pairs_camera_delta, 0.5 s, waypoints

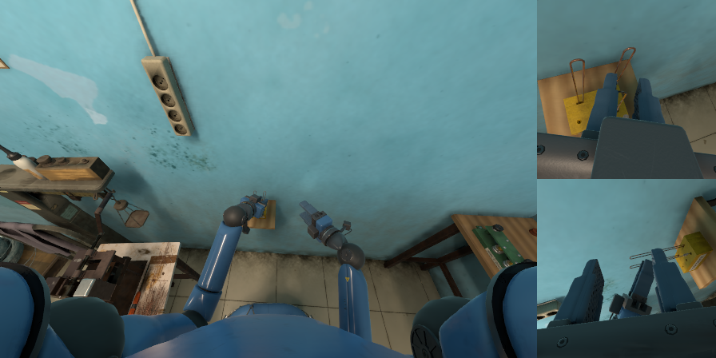R 136 119 697, -47 -48 74, 12 79 60, 50. L -27 97 807, 38 -13 92, 88 37 -31, 21. Base. Head 0 50. Camera 907, 0 -64 -77

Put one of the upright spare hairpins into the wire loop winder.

R: position x=+0 y=+0 z=+0 rotation rx=+0.0 ry=+0.1 rz=+0.2 grip=-1 | L: position x=-10 y=-4 z=-29 rotation rx=-0.3 ry=-3.2 rz=-2.0 grip=+9
